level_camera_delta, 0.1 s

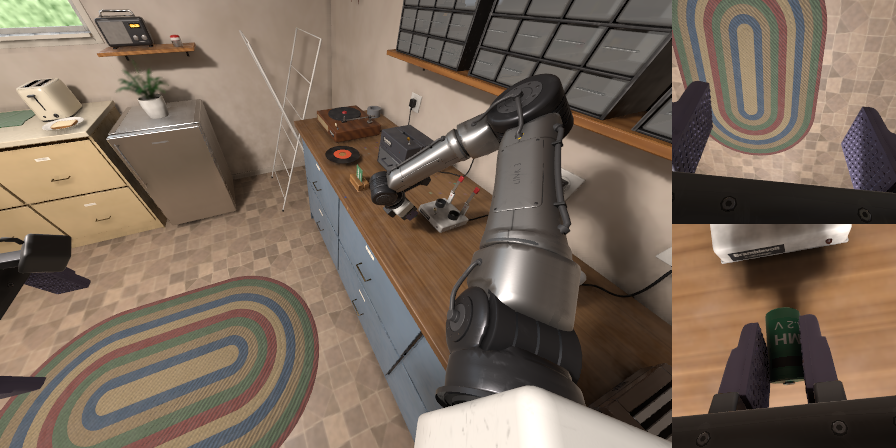R 245 516 548, 65 73 22, 36 -4 -93, 24. L -321 255 85, 9 99 13, 21 11 -97, 94. Base. Camera 599, 0 72 69, 100 0 0

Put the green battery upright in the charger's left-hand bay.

R497500504493491515476 L500500500 B500500500
